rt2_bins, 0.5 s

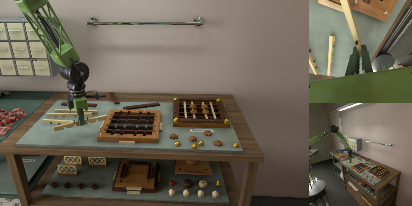R 892 -70 65, -2 -1 -100, -37 -93 2, 8. Base. Camera 352 -942 625, 69 59 -42, 64 -76 -1

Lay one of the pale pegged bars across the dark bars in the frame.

0 176 102 128 129 131 201 255 128 128 128
